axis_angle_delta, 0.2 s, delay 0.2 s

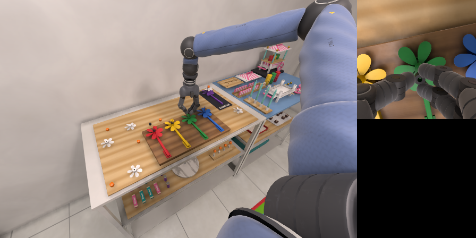R 721 -424 111, -1 0 -100, -21 -98 1, 2, tips 0 -13 177, 15 12 178, -15 11 178. Base. Head -28 41. Camera 130 -46 660, 66 -35 -66, -47 -89 0

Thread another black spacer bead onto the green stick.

position: 0.0 -0.1 -0.4; rotation: 0.26 -0.97 -0.04 0.1; gripper: 0.0; thumb: 0.0 0.3 -0.1; index: 0.0 -0.1 -0.1; middle: 0.0 -0.2 -0.1
